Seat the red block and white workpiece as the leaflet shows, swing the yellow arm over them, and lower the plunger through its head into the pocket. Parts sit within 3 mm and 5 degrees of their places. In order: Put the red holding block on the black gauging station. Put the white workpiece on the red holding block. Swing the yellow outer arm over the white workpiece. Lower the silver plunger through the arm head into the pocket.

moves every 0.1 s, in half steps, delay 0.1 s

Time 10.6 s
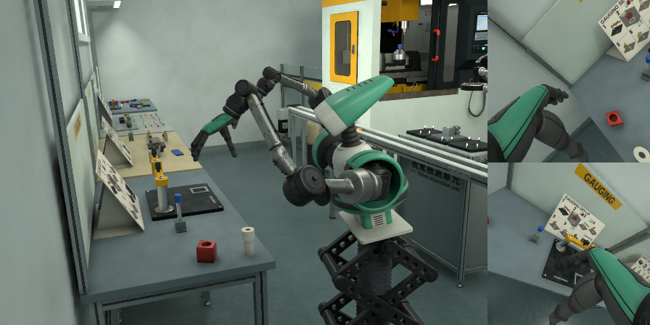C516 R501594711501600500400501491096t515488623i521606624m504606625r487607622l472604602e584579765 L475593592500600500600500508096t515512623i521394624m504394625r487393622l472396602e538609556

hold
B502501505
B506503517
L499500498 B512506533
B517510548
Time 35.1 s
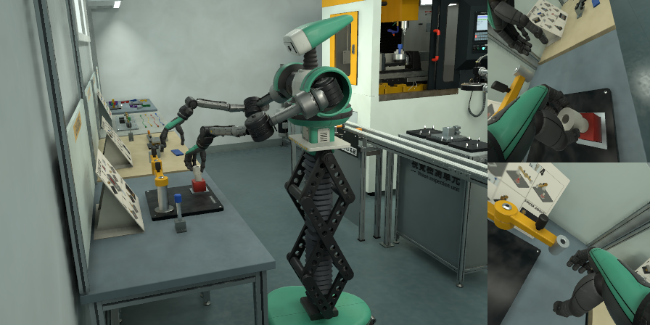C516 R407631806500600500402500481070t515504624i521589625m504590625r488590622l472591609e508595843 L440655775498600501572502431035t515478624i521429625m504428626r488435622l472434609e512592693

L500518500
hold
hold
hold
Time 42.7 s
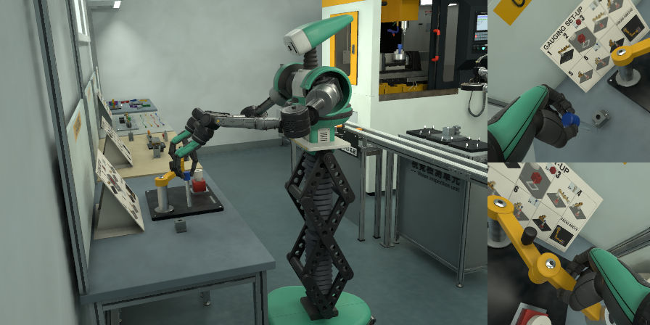C516 R423640764499600499401499486025t518525624i520566626m504564625r487562621l472561609e506606829 L441629667500600499600500509019t515471623i521437625m504436626r488442622l473440609e541577629

R569500439499504498500t499536486i500478492
R560502437 L499500498
R549500438
R537500446500496500500
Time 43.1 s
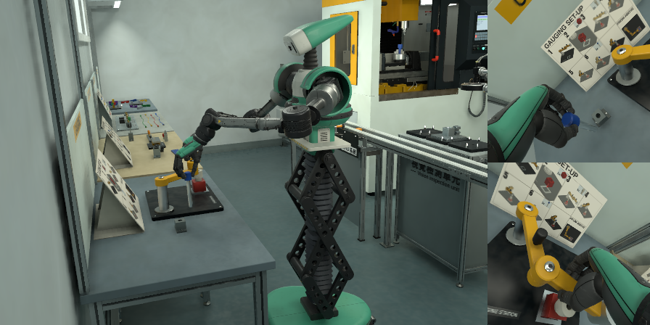C516 R438640754500600499400499490026t515524624i519565626m504564625r487563621l472561609e509610827 L441629667500600500600500509019t515471623i521437625m504436626r488442622l473440609e542577629

R527500452500492500500 L499500498
R515500465500490500500
R503500476500486500500
R495500487500484500500
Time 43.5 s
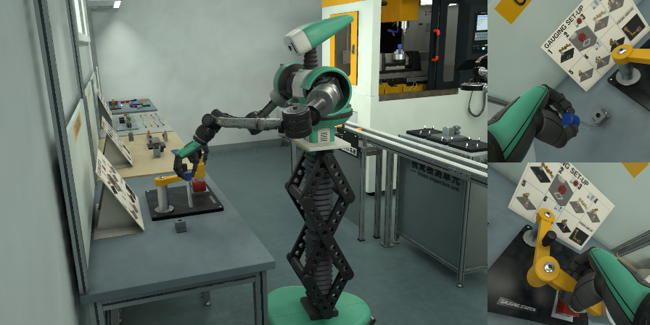C516 R444640745500600499401500486026t514524624i519565625m504564625r487564621l472561609e508612823 L441629667500600500600500509019t515471623i521437625m504436626r488442622l473440609e542577629

R493500495500486500500
hold
R495500498500496500500
hold
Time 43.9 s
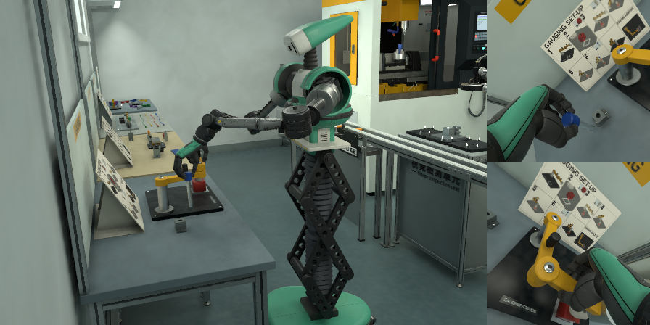C516 R444640744500600499403500478026t514524624i519565625m504564625r487564621l472561609e508611823 L441629667500600500600500509019t515471623i521437625m504436626r488442622l473440609e542577629

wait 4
Rt502537485r501496499 L499500498
hold
hold
hold
Rt500520495i501490497m500495499r500498500 L499486498
Rt501500500i500500501m500499500r500499500 L499470503
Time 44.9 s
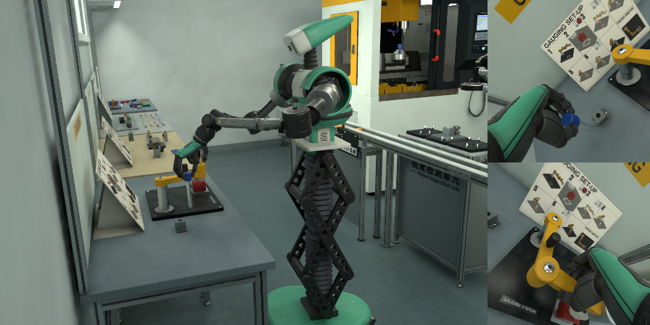C516 R444640744500600499403500477026t514524624i519565625m504564625r488564621l472561609e508611823 L441629667500600500600500509019t515471623i521437625m504436626r488442622l473440609e542577629

Rt500499500i500501500m500501500r500501500l500501500 L495452521500506500500
Rt500499500i499502500m500502500r500502500l500502500 L491444543502512499500m501513494
Rt500500499i500502499m500503499r500503500l500503500 L485434566500520500500
Rt500499500i500503500m500503500r500503500l500504500 L484428581500524500500
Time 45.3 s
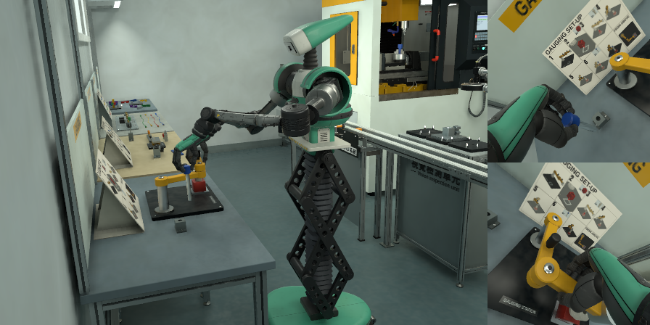C516 R444640744500600499403500477031t514520625i519566626m504566625r488565622l472562609e508611823 L440621670500600500600500506019t515471623i521437625m504436626r488442622l473440609e540575630

Rt501495500i500508500m500508500r500508500l500512500 L483426588500526500500e450476533
R501498502t501491499i501512500m500512500r500511500l500516500 L484428590499526498500e452470534
R501486502t501494500r500510500 L482430591500526500500
R500468500t500498500r500506500l500507500 L484434594500526500500
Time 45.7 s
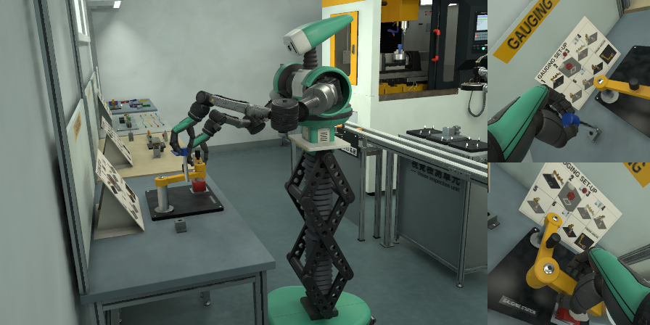C516 R443640744500600499403500477044t515515624i520575626m504575625r488574622l472575610e508611823 L437607687500600500599500488019t515471623i521437625m504436626r488442622l473440609e531571635

R500436500t500501500i501501500e478480498 L488438597502526499500
R502418499e473474496 L489442600502528499500
R501418506t500501500 L492448601501528502500
R499434516 L497456606501528502500
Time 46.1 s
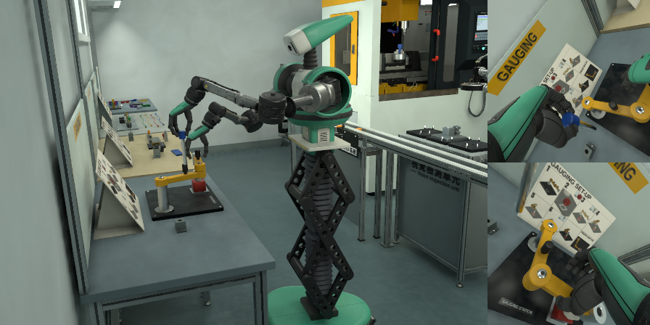C516 R443629744500600499403500477051t515513624i521579626m504580625r488580622l472582610e504608823 L434595706501600500595499470019t515471623i521437625m504436626r488442622l473440609e521566645

R495450546 L500464608500528500500
R490464575500502500500 L504470611500528500500e463478567
R487474600 L506476614500528500500
R488482610 L510482614501526502500
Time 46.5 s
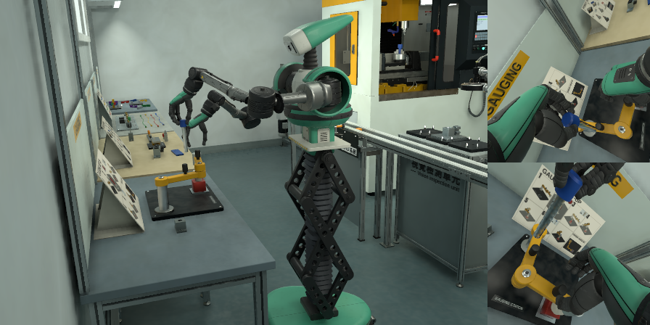C516 R442618752500600499403499477051t515514624i521579626m504580625r488580622l472582610e504604827 L434588727501600500588499452019t515471623i521437625m504436626r488442622l473440609e512562658

R487488613 L512490613501526502500
R485494614 L514494612501526502500
R485500614500502500500 L514498612500528500500
R485504614 L513502611500526500500e487488583
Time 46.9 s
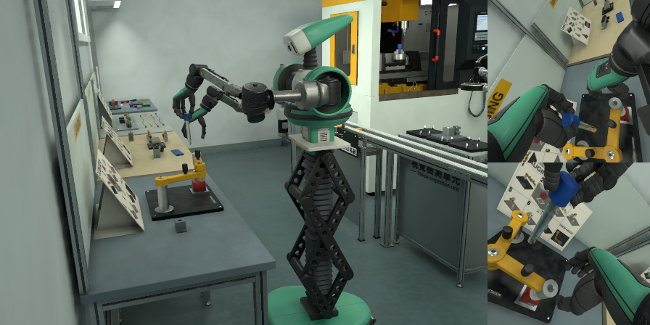C516 R439616774500600499403499478051t515514624i521579626m504580625r488580622l472582610e511600843 L436586751501600500577499436019t515471623i521437625m504436626r488442622l473440609e507561673

R485508614 L513512602500524500500e493482573
R484510612 L512520587501520502500e497478558
R485512609 L507538553501512502500e498490530
R487508600 L503548523e499498507
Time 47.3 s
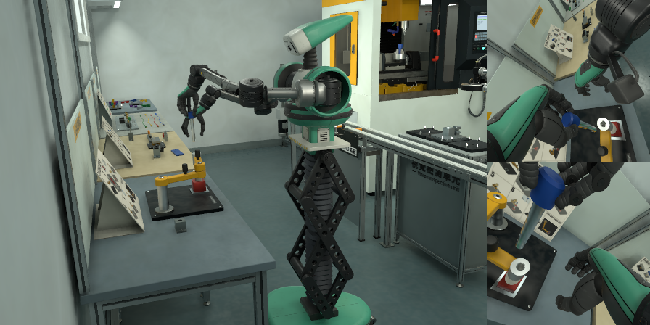C516 R435618797500600499402499479051t515514624i521579626m504580625r488580622l472582610e522592856 L438588771501600499565499424019t515471623i521437625m504436626r488442622l473440609e505557689

R489508574502502499500 L500552500e500506491
R493502547e516474518 L500538496e500504491
R496502522 L500520496e498500496
R499500507 Lt503470488
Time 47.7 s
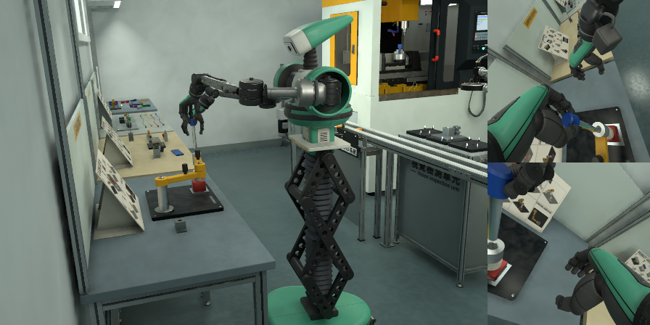C516 R433619813500600499402500479051t515514624i521579626m504580625r488580622l472582610e528586862 L439597774500600499563499423019t515471623i521437625m504436626r488442622l473440609e505558689

L500498500
L500498500500502500500
hold
hold
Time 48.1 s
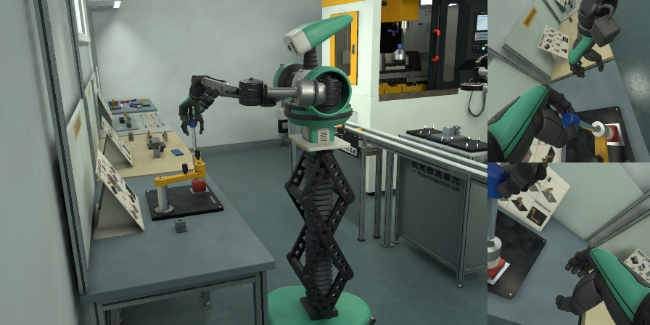C516 R433619814500600500402500479051t515514624i521579626m504580625r488580622l472582610e528585863 L438598774500600500563499422019t515471623i521438625m504436626r488442622l473440609e505558689

hold
L504504500503500501500
L509512500504500503500
L512518501
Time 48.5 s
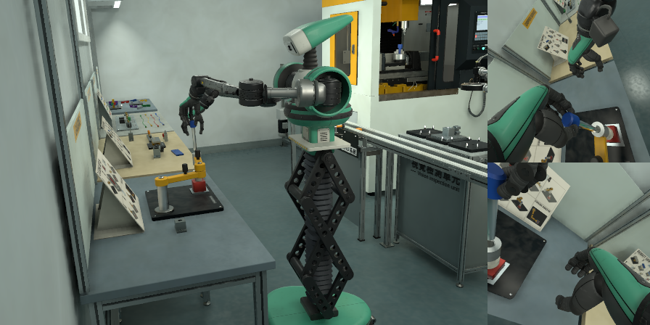C516 R433619814500600500402500479051t515514624i521579626m504580625r488580622l472582610e528585863 L439599775500600501563501422019t515471623i521438625m504436626r488442622l473440609e505558689

L509518500502500504500
L505516502
L502518499
L502528499
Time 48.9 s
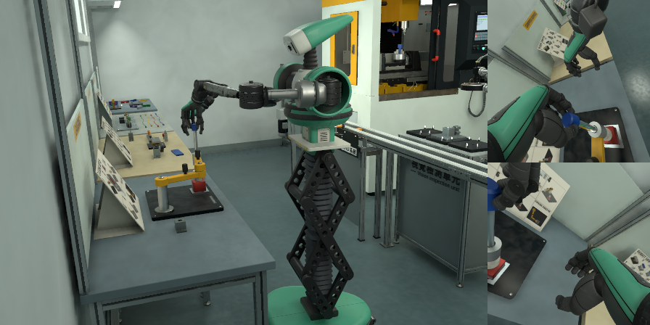C516 R433619814500600500402500479051t515514624i521579626m504580625r488580622l472582610e528585863 L440603775498600502563503422019t515471623i521438625m504436626r488442622l473440609e505560686

L502540499
L502548499
L501552497
L499552498
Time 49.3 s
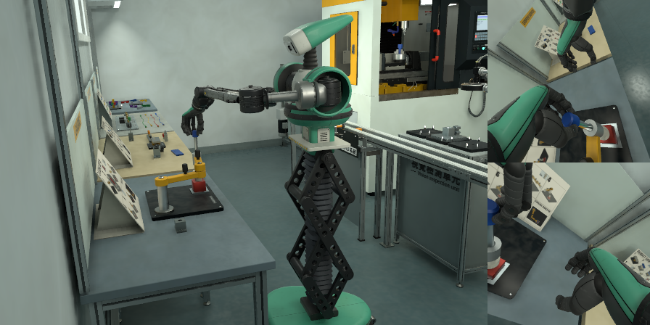C516 R433619814500600500402500479051t515514624i521579626m504580625r488580622l472582610e528585863 L440611775498600502563503422019t515471623i521438625m504436626r488442622l473440609e505564686

L499550498e501520502
L500546500e503518501
L501540497e502512499
L501530497e501514502
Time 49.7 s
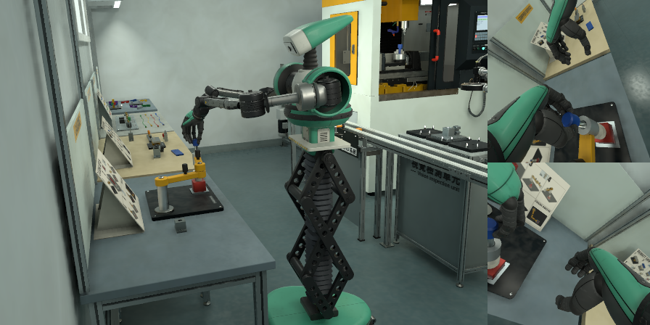C516 R433619814500600500402500479051t515514624i521579626m504580625r488580622l472582610e528585863 L440621775498600502563503422019t515471623i521438625m504436626r488442622l473440609e505569686

L501524497e502510499
L502522499
L502520499
L502518499
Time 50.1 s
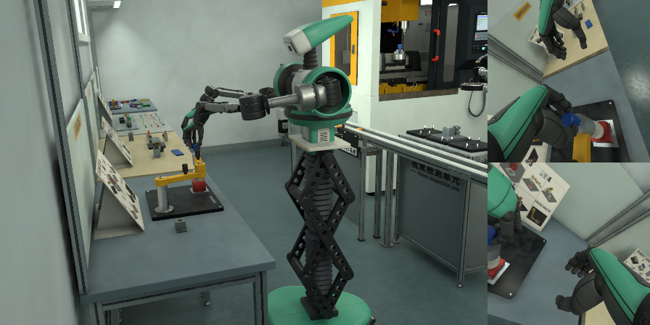C516 R433619814500600500402500479051t515514624i521579626m504580625r488580622l472582610e528585863 L440627775498600502563503422019t515471623i521438625m504436626r488442622l473440609e506571686

L499516498
hold
L502504499
L502504499
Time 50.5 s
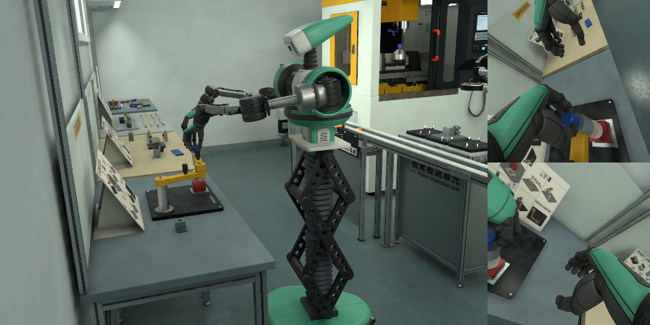C516 R433619814500600500402500479051t515514624i521579626m504580625r488580622l472582610e528585863 L440629774498600502563503422019t515471623i521438625m504436625r488442622l473440609e506573686

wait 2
L500506500t501484496i499510497m501507497
Lt500499500i500501500m500501500
Lt500501500i500499500m500499500r500499500l500499500
L501506497t500501500i500498500m500498500r500498500l500498500
Lt500501500i500498500m500498500r500497500l500497500
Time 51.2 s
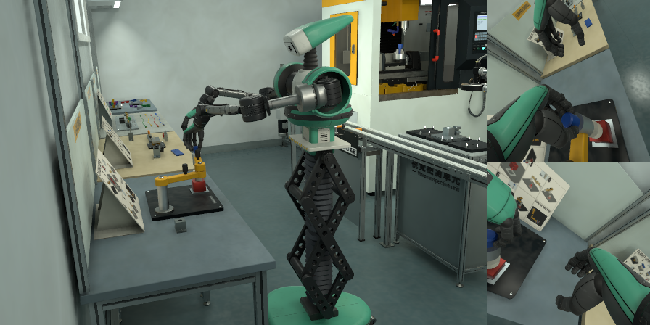C516 R433619814500600500402500479051t515514624i521579626m504580625r488580622l472582610e528585863 L440629775498600502563503422022t515473624i521436626m503435626r488442622l473440609e506573687

Lt500502500i500498500m500498500r500496500l500496500
Lt500508500i500491500m500492500r500491500l500491500
L500494500t500509500i500488499m500490499r500486500l500488501
L500482500i500492499r500487500l500488500
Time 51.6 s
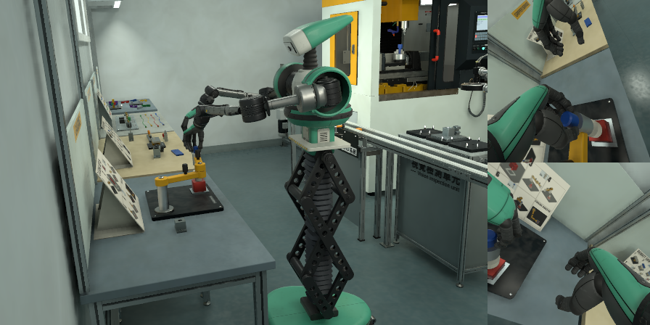C516 R433619814500600500402500479051t515514624i521579626m504580625r488580622l472582610e528585863 L440630774498600502563503422030t514476624i521432626m503431626r487436622l472434609e506573686

L500468500i500497500m501497500l500491499
L504458495
L510450485500498500500l500498500
L525450462499496498500
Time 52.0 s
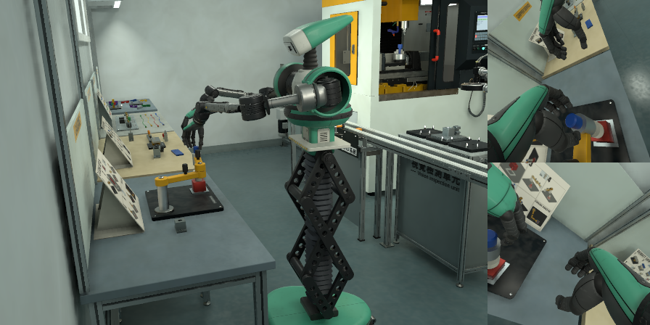C516 R433619814500600500402500479051t515514624i521579626m504580625r488580622l472582610e528585863 L440625774498600502563503422044t514483624i521424625m504424625r487424622l472421609e506571685

L540454438498496496500e509470423
L551460426498496496500e516468410
L554462426498496496500
L545470443
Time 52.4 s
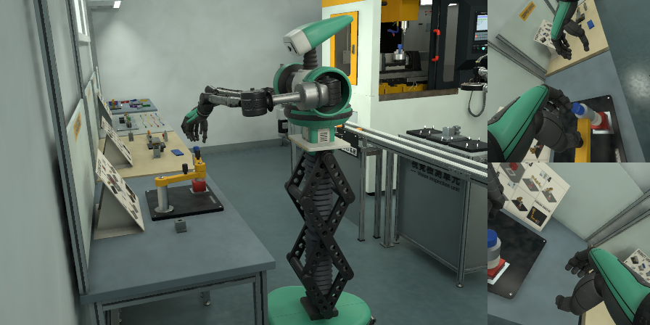C516 R433619814500600500402500479051t515514624i521579626m504580625r488580622l472582610e528585863 L447615764499600501565502424044t514483624i521424625m504424625r487423622l472421609e508565672

L531478464498498496500
L517490484
hold
L500500500
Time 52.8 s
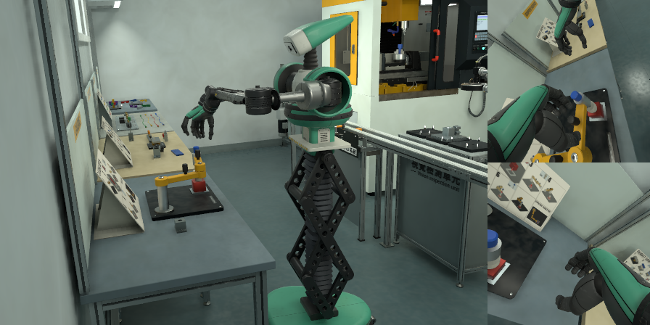C516 R433619814500600500402500479051t515514624i521579626m504580625r488580622l472582610e528585863 L454611755500600500566500425044t514483624i521424625m504424625r487423622l472421609e511562662

hold
hold
hold
hold
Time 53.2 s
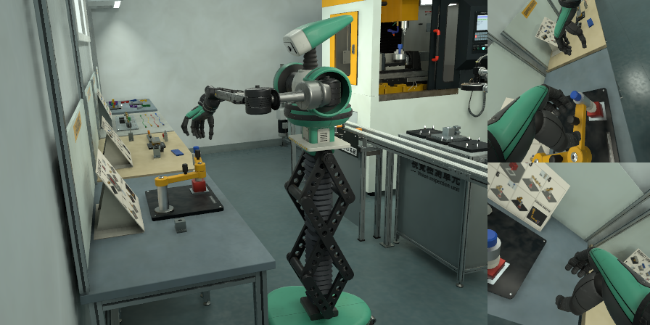C516 R433619814500600500402500479051t515514624i521579626m504580625r488580622l472582610e528585863 L454611755500600500566500425044t514483624i521424625m504424625r487423622l472421609e511562662

hold
hold
hold
hold
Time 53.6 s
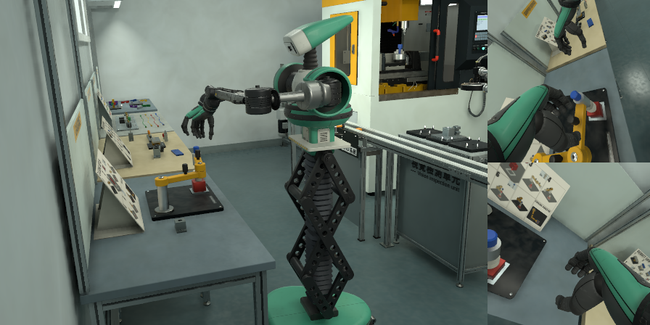C516 R433619814500600500402500479051t515514624i521579626m504580625r488580622l472582610e528585863 L454611755500600500566500425044t514483624i521424625m504424625r487423622l472421609e511562662

hold
hold
hold
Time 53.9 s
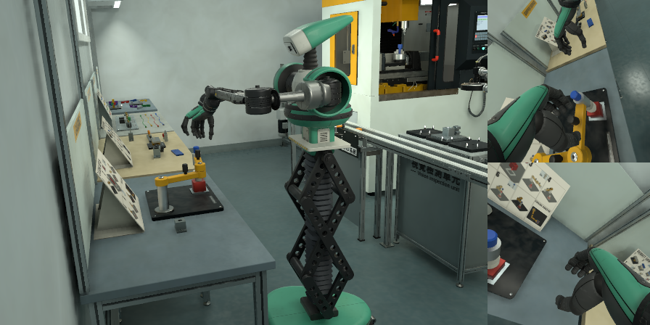C516 R433619814500600500402500479051t515514624i521579626m504580625r488580622l472582610e528585863 L454611755500600500566500425044t514483624i521424625m504424625r487423622l472421609e511562662

hold
L500500500
done
